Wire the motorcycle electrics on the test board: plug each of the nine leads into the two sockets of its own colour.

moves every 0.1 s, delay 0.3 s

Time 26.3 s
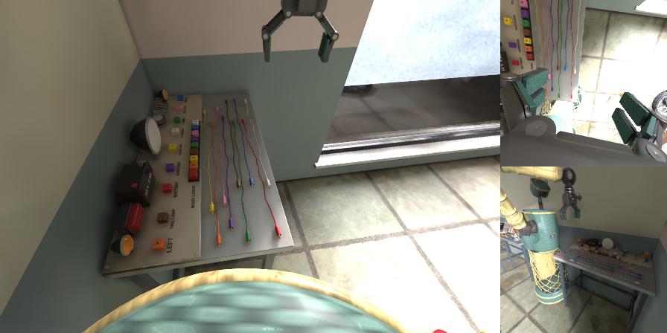C548 R524549375499600500600501496112e613481293

hold
B500500498
B500500493
B500500487
B500500480
B500500473
B500500466
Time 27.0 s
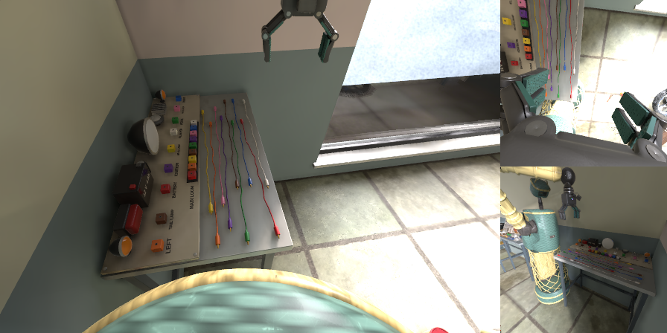C548 R524549375499600500600501496112e613481294

R501500499 B500500460
B500500454
B499500449
R500499500 B499500444
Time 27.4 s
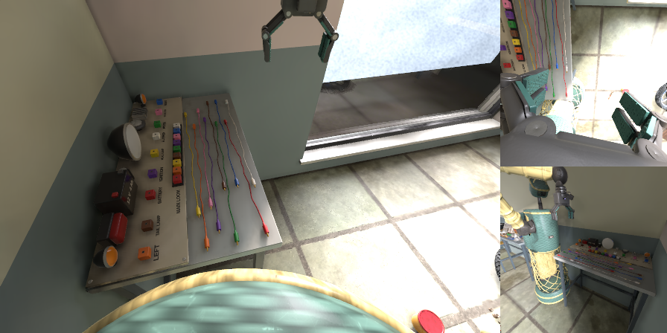C548 R525549375499600500600501496112e612481295

B500500439
B500500434
R501500500 B500500430
B499500427
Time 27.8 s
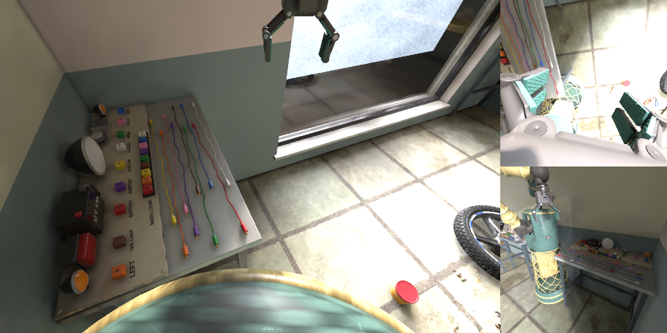C548 R525549375499600500600501496112e611481296

B499500424
B500500421
B500500419
B499500418
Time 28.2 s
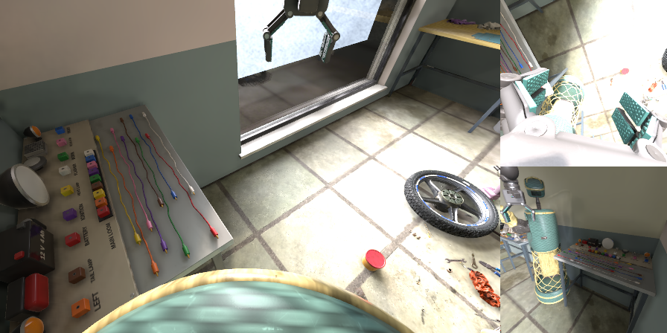C548 R525549375499600500600501496112e611481296

B499500416
B500500416
B500500416
B500500418
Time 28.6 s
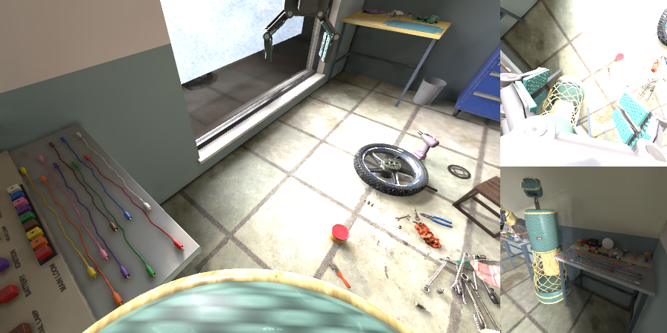C548 R525550375499600500600501496112e611481297

B499500418
B499500420
B500500423
R499500500 B500500427
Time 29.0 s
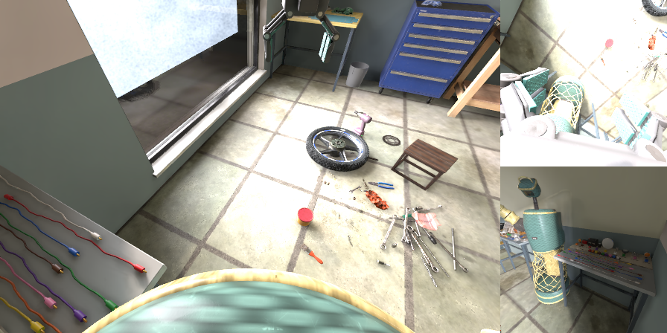C548 R525549375499600500600501496112e611481297

B499500431
B499500433
B500500437
R499500500 B500500443
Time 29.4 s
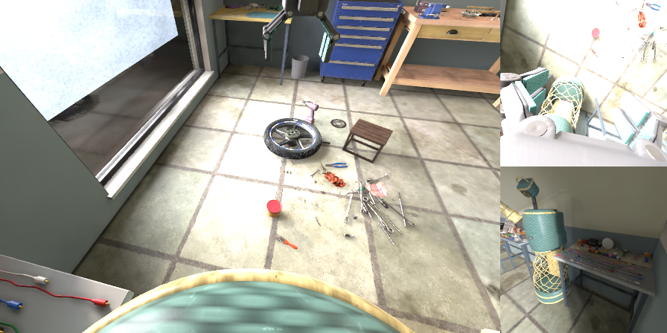C548 R525550375499600500600501496112e611481296

B500500448
B500500453
B500500459
R499500500 B499500466
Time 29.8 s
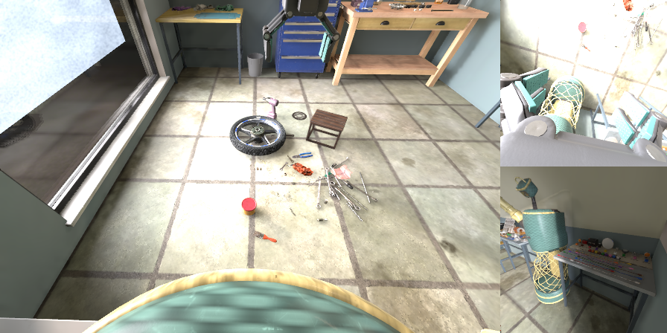C548 R525550375499600500600501496112e612481295

R498500501 B499500472
B500500478
B500500485
R498500500 B500500492
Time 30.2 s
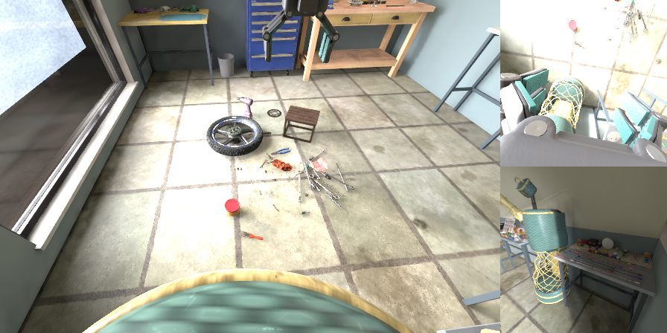C548 R525550375499600500600501496112e612481294

R498500500 B502500499
B507500507
B514500515
B522500523
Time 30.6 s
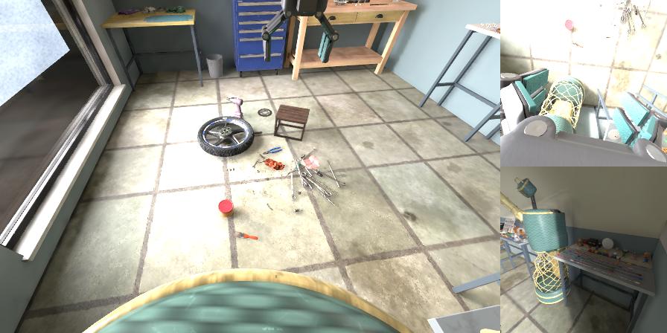C548 R524549375499600500600501496112e613481293

R499501502 B530501531
R498500501 B538501539
B544502544
B550502551
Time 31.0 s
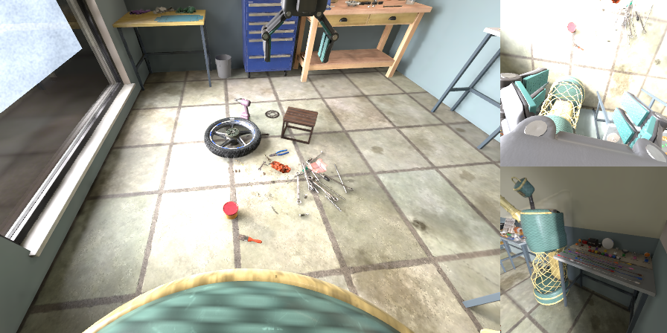C548 R524549375499600501600501496112e613481290

R498501501 B556503555
B561503560
B565504563
B567504566
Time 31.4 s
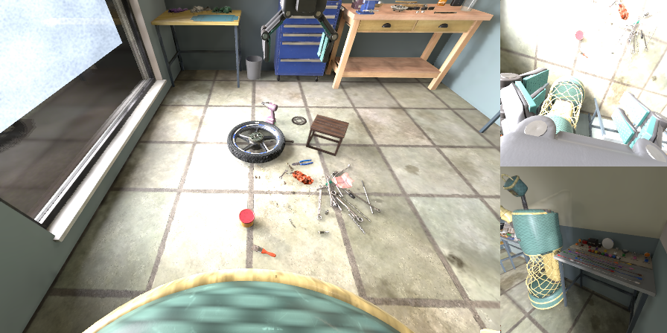C548 R524549375499600500600501496112e614481288

B569504568
B570505569
B570505570
B569505567
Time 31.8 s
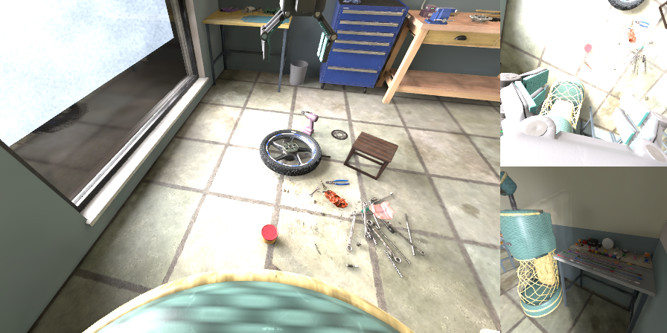C548 R524550375499600500600501496112e614481287

B567504565
B564504562
B561504560
B556503555
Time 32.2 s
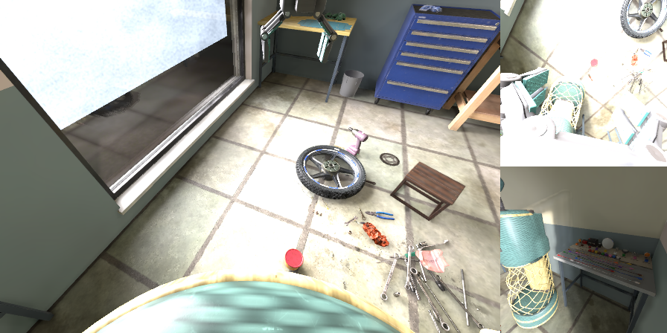C548 R524550375499600500600501496112e614481287

B550503548
B544502543
B538502536
R500499499 B530502530
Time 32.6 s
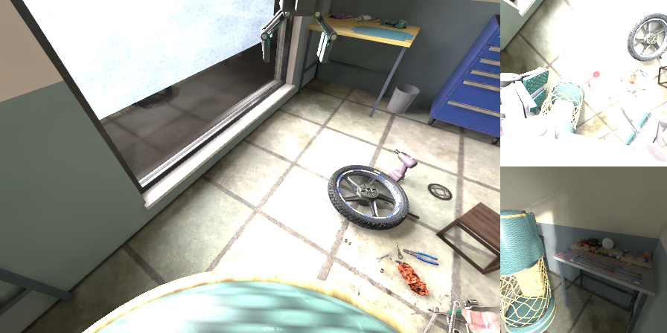C548 R524550375499600500600501496112e613481288

B523501522
R501498497 B515501513
B507501507
R501499498 B502501506
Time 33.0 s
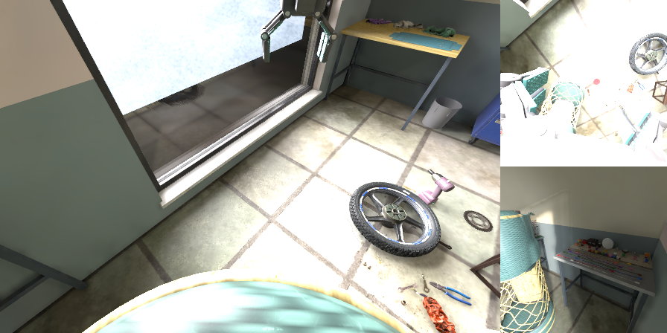C548 R524550375499600500600501496112e612481293

B501501510
B503501517
B505501524
B507501529
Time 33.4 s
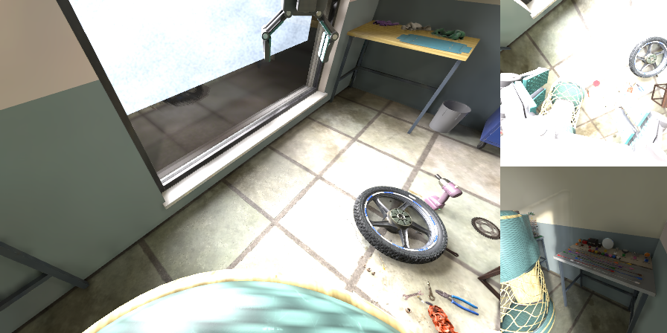C548 R524549375499600500600501496112e613481293

R499500500 B509501535
R498500500 B511501540
B512501546
B514502550
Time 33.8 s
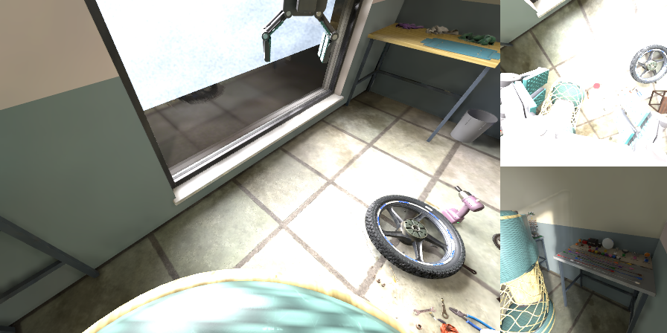C548 R524549375499600500600501496112e614481291

B515502556
B516502559
R499500500 B517502564
B519502568
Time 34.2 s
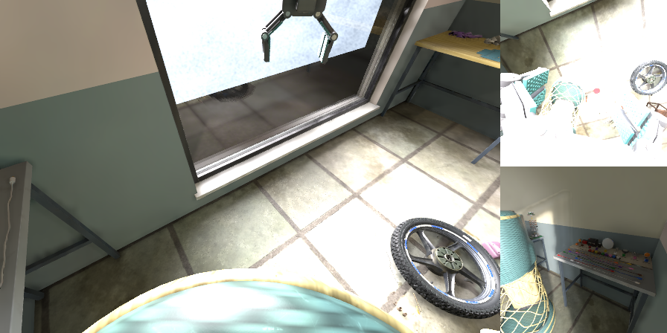C548 R524549375499600500600501496112e612481293

B519502571
B520502574
B520502576
R498499500 B521502577
